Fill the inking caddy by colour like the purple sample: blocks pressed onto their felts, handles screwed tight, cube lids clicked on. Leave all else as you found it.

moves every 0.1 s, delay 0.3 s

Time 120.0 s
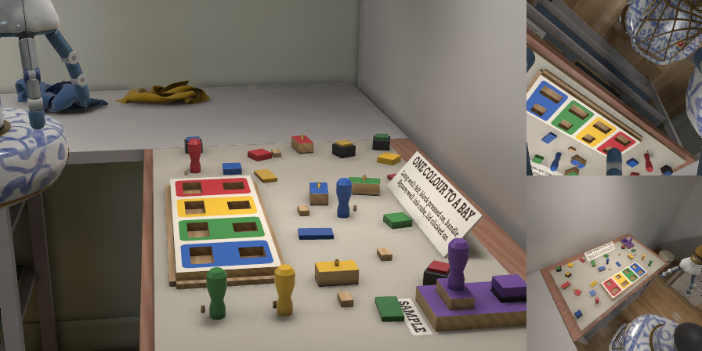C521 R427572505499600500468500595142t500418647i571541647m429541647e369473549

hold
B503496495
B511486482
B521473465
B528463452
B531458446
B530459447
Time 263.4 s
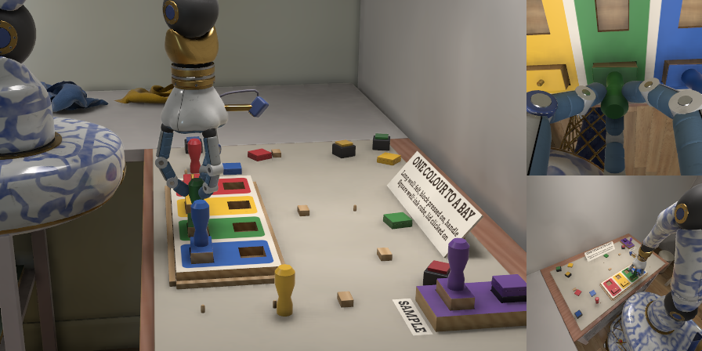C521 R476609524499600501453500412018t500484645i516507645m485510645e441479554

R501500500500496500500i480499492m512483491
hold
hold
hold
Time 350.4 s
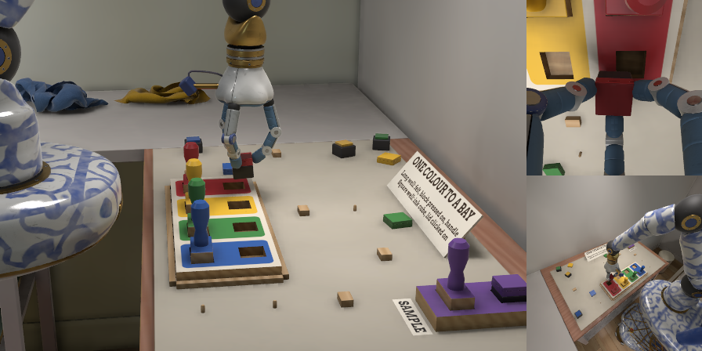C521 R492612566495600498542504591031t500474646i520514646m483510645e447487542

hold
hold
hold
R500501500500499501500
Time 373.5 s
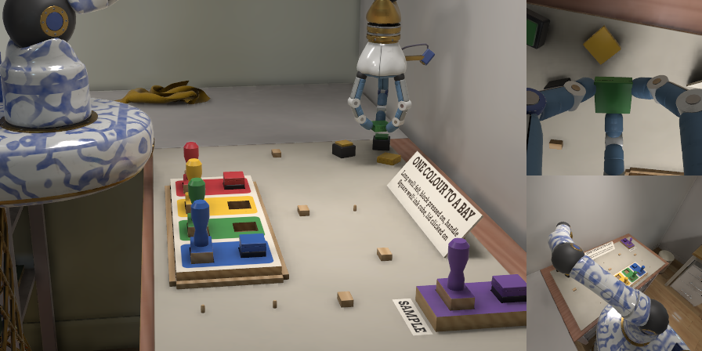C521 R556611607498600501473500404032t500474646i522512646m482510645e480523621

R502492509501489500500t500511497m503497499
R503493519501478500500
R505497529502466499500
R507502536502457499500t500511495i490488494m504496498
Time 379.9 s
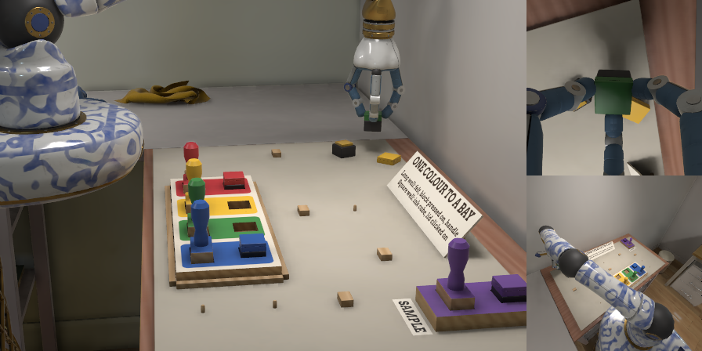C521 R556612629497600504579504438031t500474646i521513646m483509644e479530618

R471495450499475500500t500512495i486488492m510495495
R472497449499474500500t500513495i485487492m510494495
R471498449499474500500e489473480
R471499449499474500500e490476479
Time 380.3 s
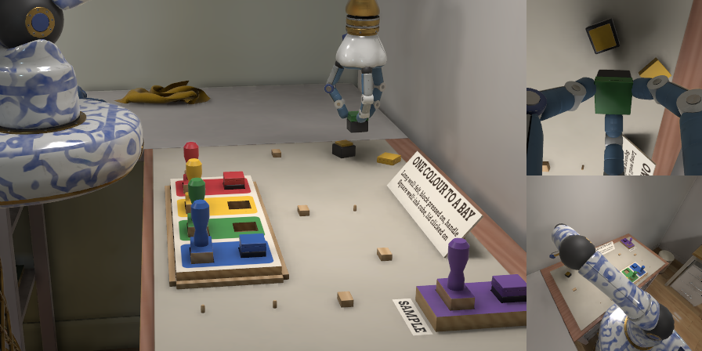C521 R545607611498600504594504466031t500474646i521512646m483509644e472513615

R471500449499475500500
R472501449499475501500
R472502449499475501500
R472502450499474500500
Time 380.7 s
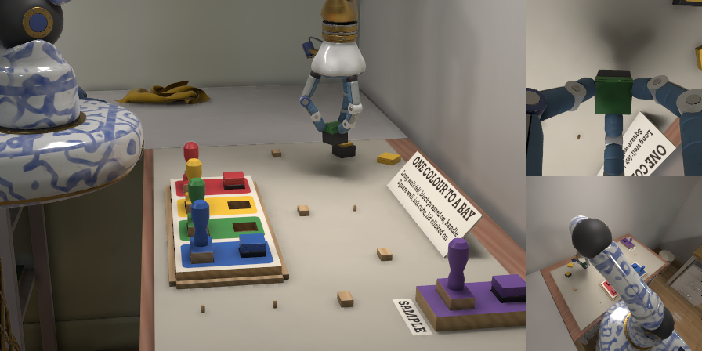C521 R533607590498600503600502504030t500474646i521512646m484509644e467500607

R471503449499474500500
R471503449499475500500
R472504449499475501500
R472504450499475501500
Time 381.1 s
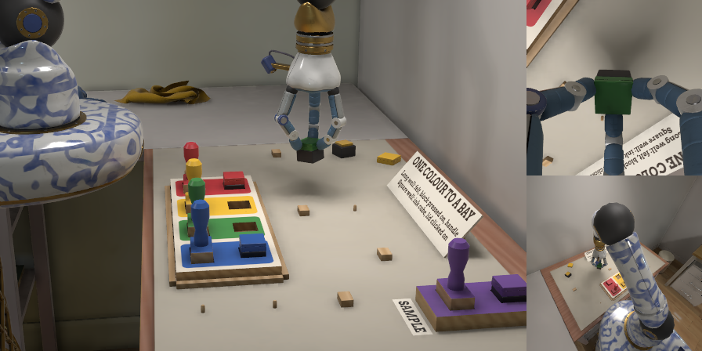C521 R520607569498600502591501540030t500474646i521512646m484509644e464492594

R472506451500474501500e496496472
R472506451500474500500e496497472
R474507455499477500500
R477508460499480501500
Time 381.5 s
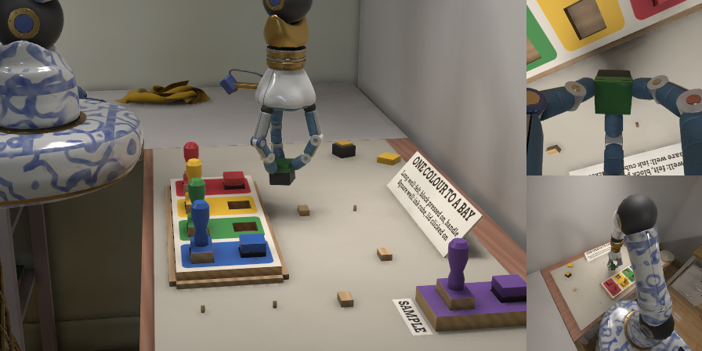C521 R507609548497600501570501571030t500474646i521512646m484509644e461488580

R484509471499485501500
R490508482499491500500
R495504493499496500500
R498501498t500509497i491490495m503497499
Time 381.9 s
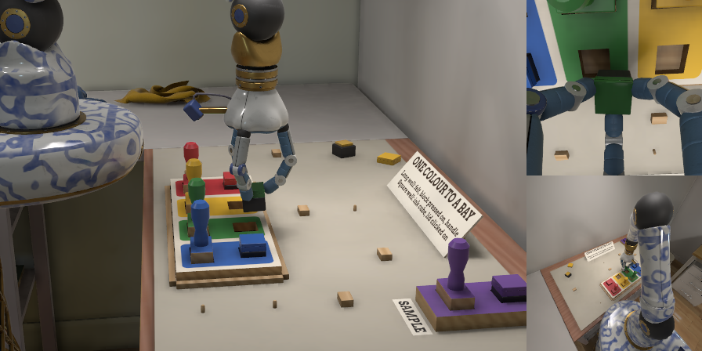C521 R497612530497600501544501590030t500474646i521512646m484509644e459488568

hold
hold
Rm505497498
hold
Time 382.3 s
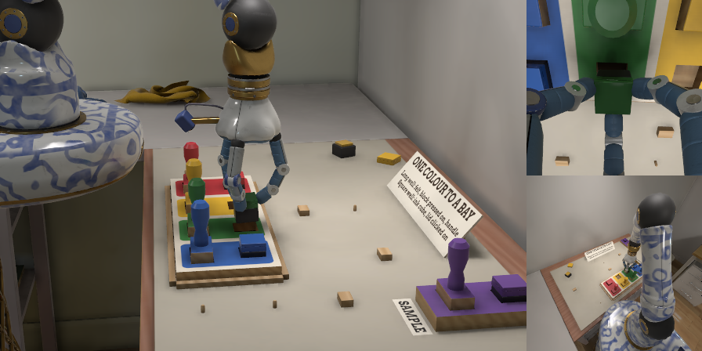C521 R495614527497600500539501592031t500474646i522512646m483509644e459488565

R500501500500500501500
R500503499499500503500
R500505498498500504500
R501505499
R500506500499500501500
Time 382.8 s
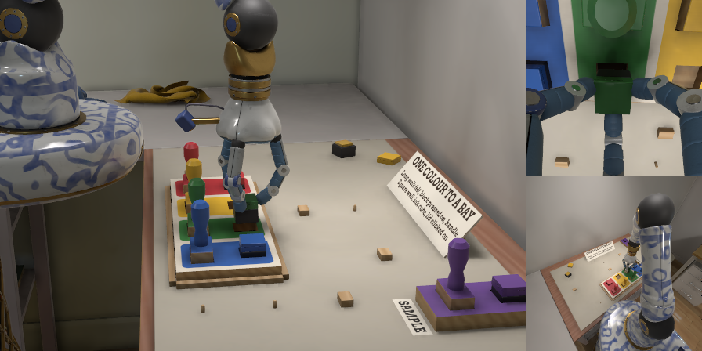C521 R495614527495600500539502592031t500473646i522512646m483509645e460488565

R500506500
R500505500
R500505500
R500505500
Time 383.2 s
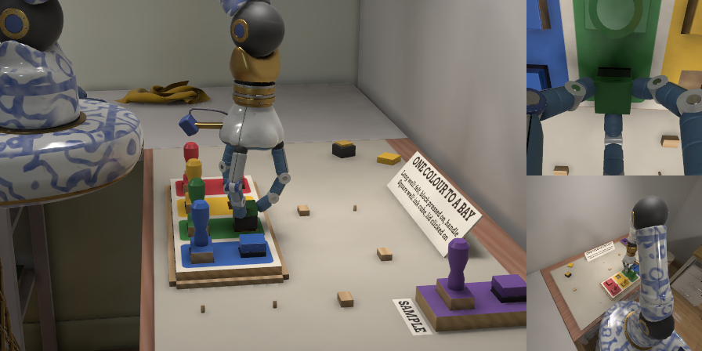C521 R494617527492600498539505592031t500473646i522512646m483509645e463491566

R500505500
R500505500
R500504500t500505498i495495498m502499499
R500501500t500501500i499500500m501500500
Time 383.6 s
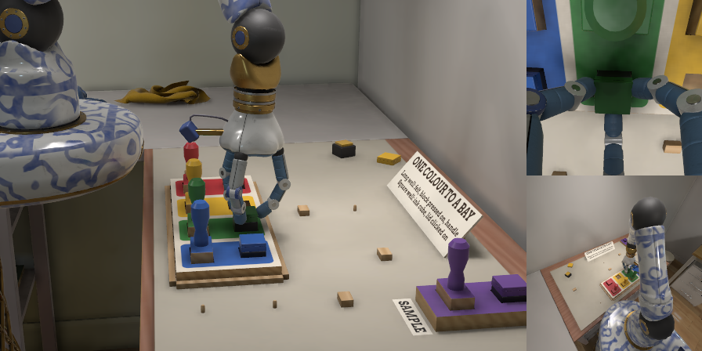C521 R494619527492600498539505592031t500473646i522512646m483509645e464492565

Rt500499500i501500500m499500500
Rt500498500i501501500m498501500
Rt500498500i502500500m498501500
Rt500498500i502501500m497502500
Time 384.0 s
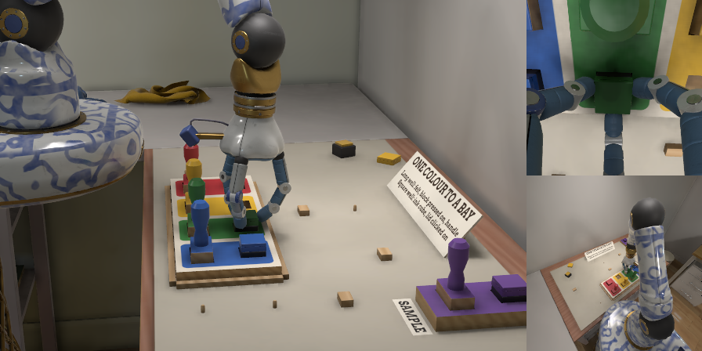C521 R495620527492600498539505592033t500472647i522513647m482509645e465493565

Rt500497500i503501500m497502500
Rt500498500m495503501
Ri502501500m495504501
R500496500m495503501
R500489500i501501500m497503501
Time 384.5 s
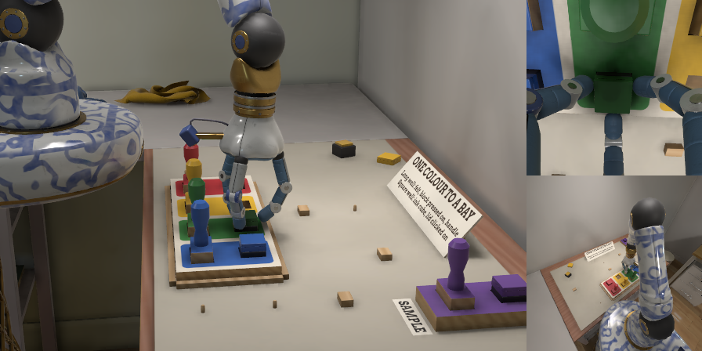C521 R495620527492600498539505592039t500469647i525514647m479511645e465493565

R504482506501498500500m498502501
R511477517501496500500
R520478528501493500500t500498500i503502500m497502500
R527483537501491500500
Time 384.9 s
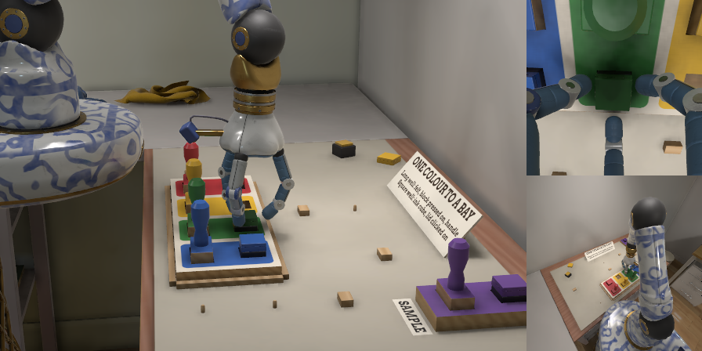C521 R495618527492600498539505592045t500468647i527515647m474514646e464492565

R531490542501489499500t500498500i502501500
R533495545501489499500
R533498545502489499500e510507519
R533500544502489499500
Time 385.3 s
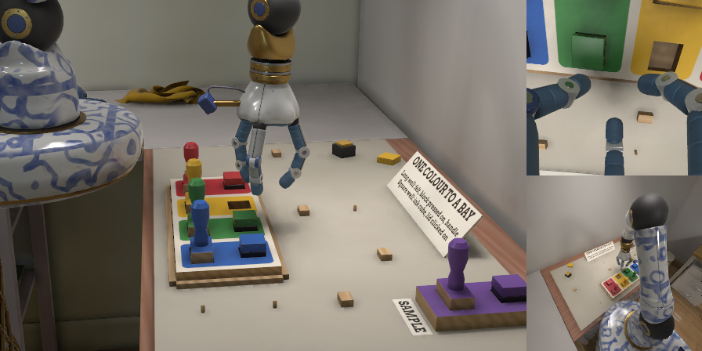C521 R502610537493600499530504595050t500467647i529517647m472516646e460488572

R533501544501489499500
R532502544501489499500
R532503544502489499500
R532504544502488498500
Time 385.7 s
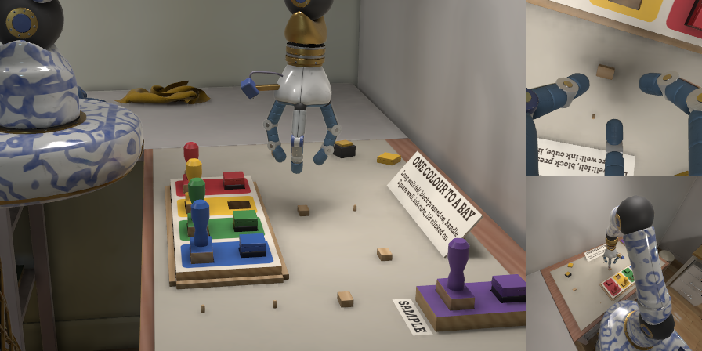C521 R517609556494600499514502599052t500466647i529517647m471517646e464491580

R533505544501488498500
R532506544501489498500
R532507544501489499500
R532507543501489499500
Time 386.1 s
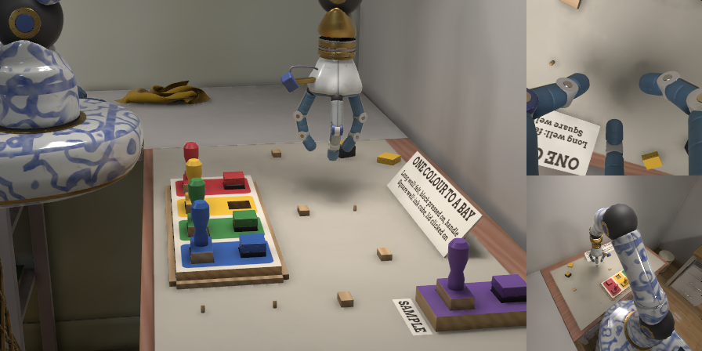C521 R531610574495600500497500600052t500466647i529517647m471517646e470497586

R532508544501489498500e516530518
R531509543501489498500e516533518
R530511542501490498500e516537516
R528512537501491498500
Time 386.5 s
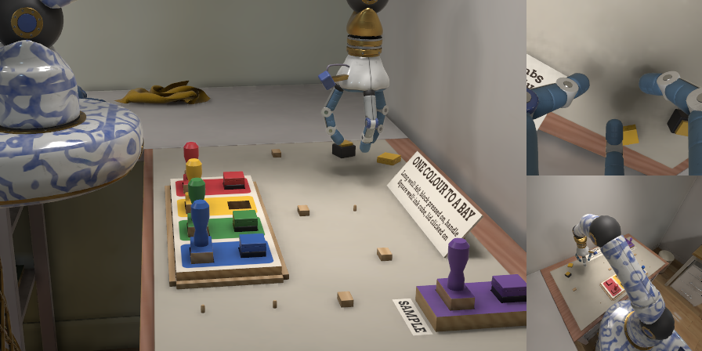C521 R545613593496600500480499598052t500466647i529517647m471517646e478507593

R521511529501492498500
R514510519501495499500
R507507509501498499500
R503503503
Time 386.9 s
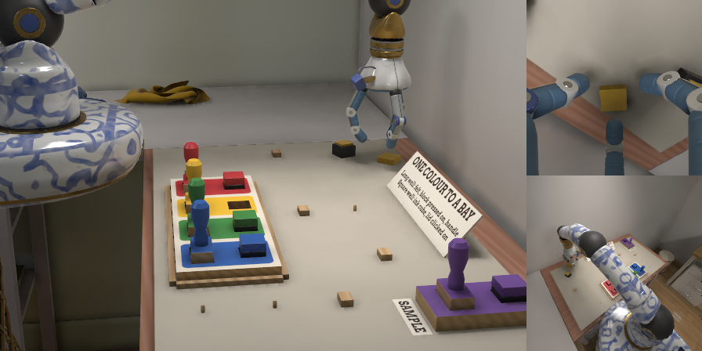C521 R558618610497600501466498594052t500466647i529517647m471517646e485523599

hold
hold
R500500499
R500501499
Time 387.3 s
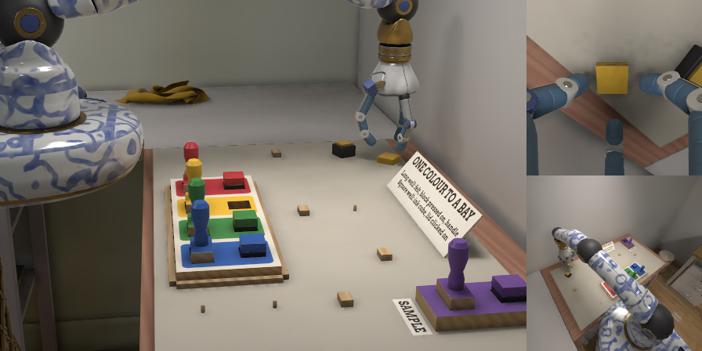C521 R562621615498600502462498592052t500466647i529517647m471517646e487531601

R500504499
R500509499499500500500
R501513499
R501514499t500501500i498499500m501499500
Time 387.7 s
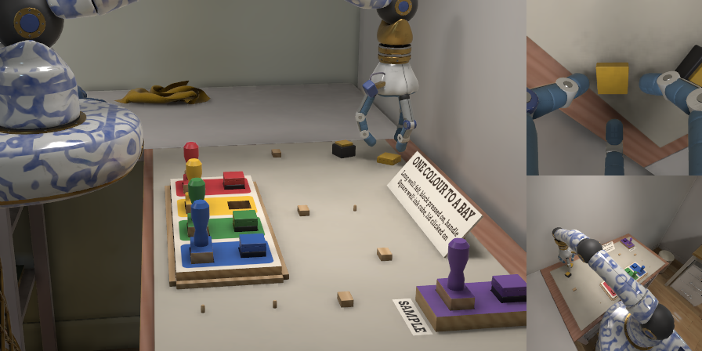C521 R562621615498600502462498592052t500466647i529517647m471517646e487531601

R500512499t500505498i494496498m506496498
R499508500t500502500i498499500m501499500
Rt500503499i496498499m503498499
R500500500t500507499i492495498m508496498
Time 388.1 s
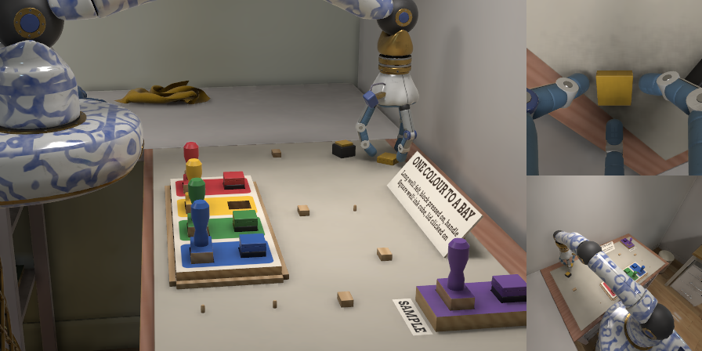C521 R563626614498600501462498592050t500467647i529516647m471517646e488534601

Rt500500501i501501501m499500501
Rt500498501i503502501
Rt500498501i503501501m499501502
Rm506497500
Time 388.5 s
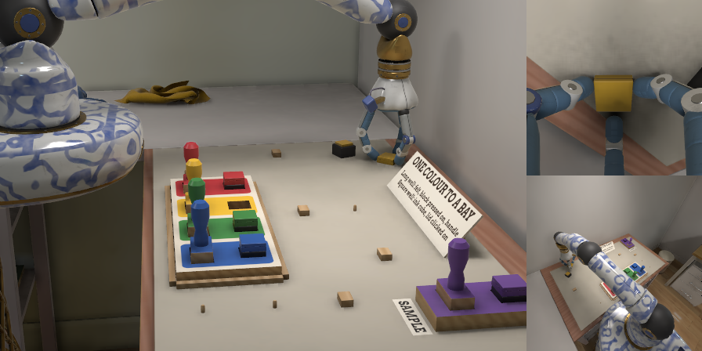C521 R562628614498600501462498592037t500472646i523513645m477513645e488535601

Rt500502499i498498499m503499499
Rt500508498i490495497m508496497
Rt500505500i496498500m503498500
Ri500500501
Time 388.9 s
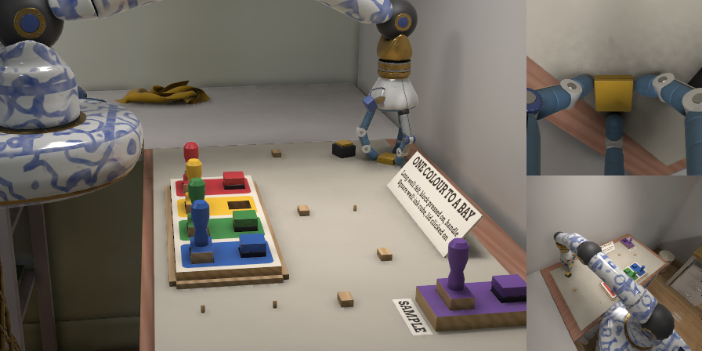C521 R562628614498600501462498592041t500470647i526515646m478513647e488535601

Rt500497501i504500501m501499502
Rt500502499i499498499m500499500
Rt500507498i491494497m506496497
Rt500513496i485491494m512493494
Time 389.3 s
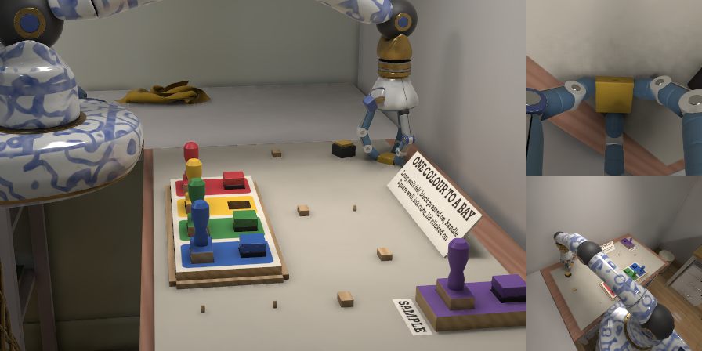C521 R562628614498600501462498592034t500473647i523515647m481511646e488535601

Rt500514495i483489493m514492493
Rt500509497i490492496m508496496
hold
hold
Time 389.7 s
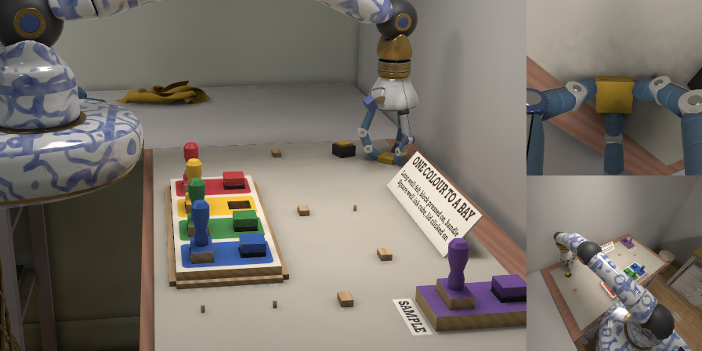C521 R562628614498600501462498592030t500475646i521514646m483509645e488535601

R500494500i490491495
R499487500
R493477503500504500500
R487472506500509501500
R480474510499513502500t500510496i489490495m508496497
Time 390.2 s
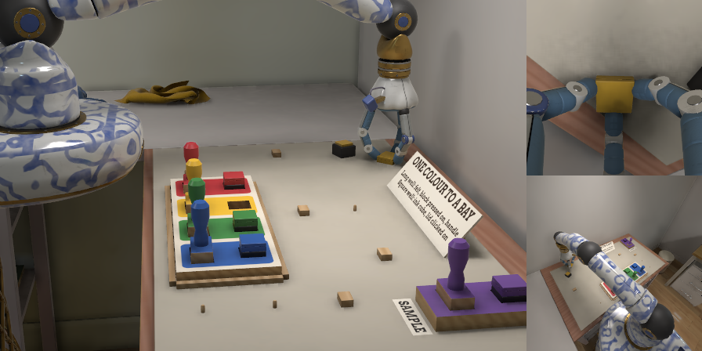C521 R562627614498600501462498592030t500475646i521514646m484509645e488534601

R476480512499516502500t500509496i490491495m507497497
R473486514499518502500t500510496i489490494m509496496
R474492514499518502500t500512495i487489493m510495495
R476498512498516502500t500513495i485488492m512494494
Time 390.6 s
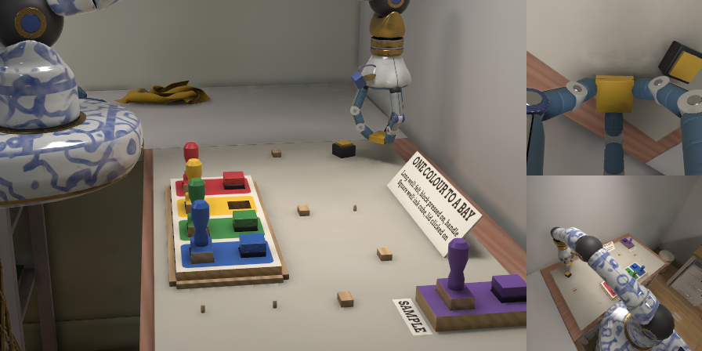C521 R558617617498600501472499596030t500475646i521514646m484509645e484524603

R480502510498513502500
R486505508499509501500
R492507504500506501500t500509497i490490495m506497498
R496505502
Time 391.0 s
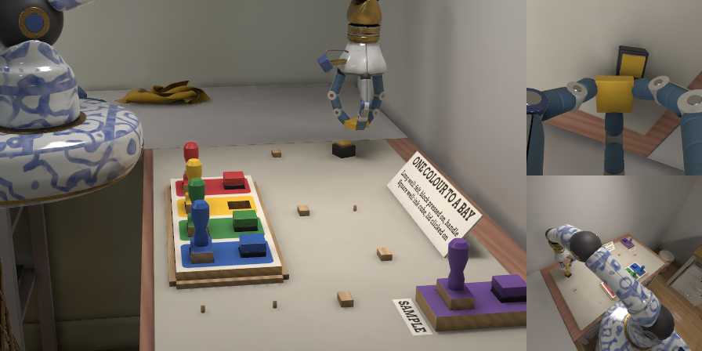C521 R547613623495600499497501600030t500475646i521514646m484509645e477515608

R499502500
Ri490490495m507497497
hold
R500500500
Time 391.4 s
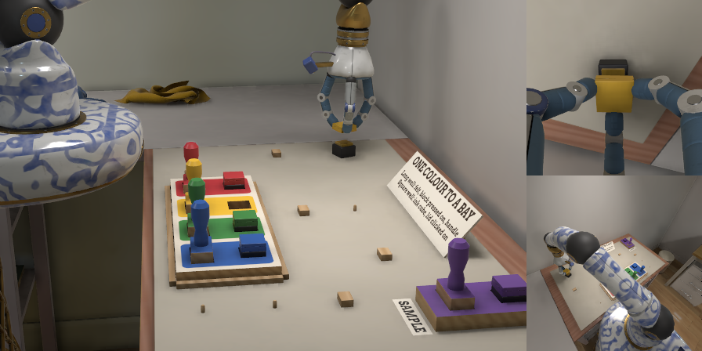C521 R543615625494600499508502600030t500475646i522513646m484509645e476514610

R500502500
R500505499499499500500
R501509499
R501512499e501507505
R500511499
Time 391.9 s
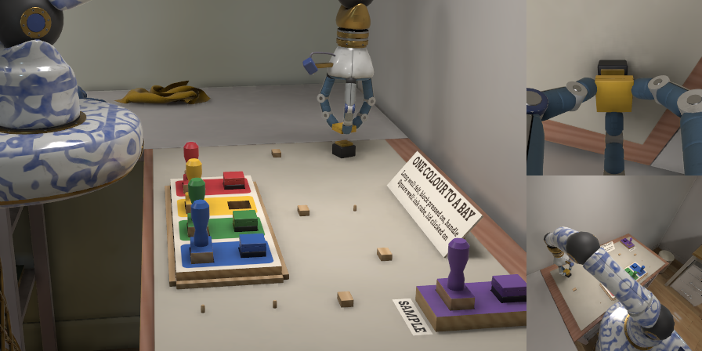C521 R542616625494600499507502600030t500474647i522513646m484509645e476514610

R499509500
R500507500
R501506500500500499500
R500506500
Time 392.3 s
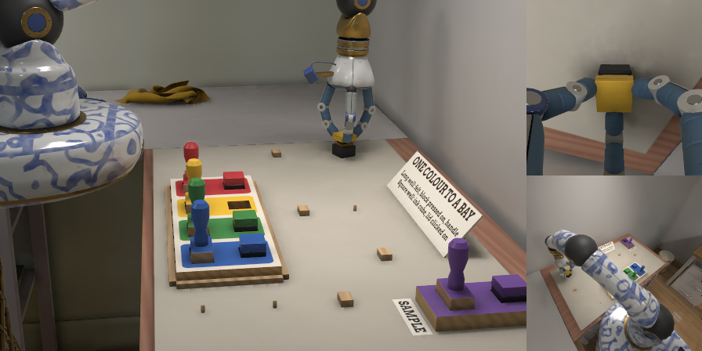C521 R543620624494600498506503600030t500474647i522513646m484509645e477516612

R500507500t500510496i489490494m506496497
R500509500t500512495i487489493m507495496
R500511500t500513495i486488493m508495496
Rt500514495i485488493
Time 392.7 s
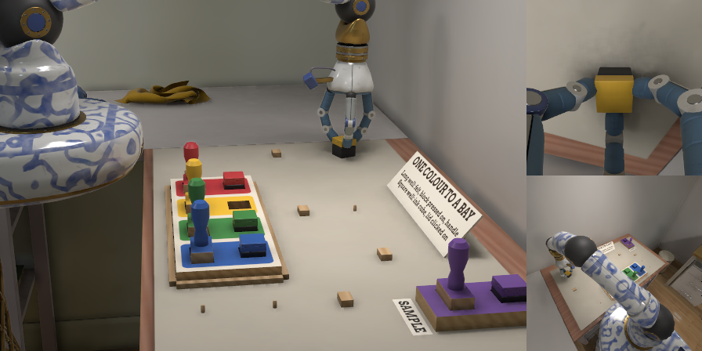C521 R543623624495600498507502600030t500474646i522513646m485509645e477517612

Rt500513496i484491494m511494495
Rt500513495
hold
hold
